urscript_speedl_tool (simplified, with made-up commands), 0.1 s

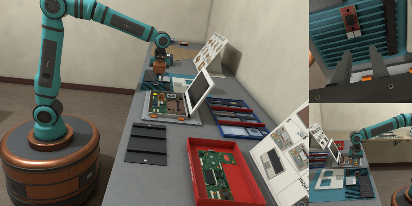R 60 431 1243, 0 100 -1, 100 0 -4, 31. Camera 478, 4 43 90, 100 -9 0

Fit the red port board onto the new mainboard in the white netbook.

speedl(in_tool([0.093, -0.014, 0.030, 0.00, 0.00, 0.00]), a=5)
rq_move(183)
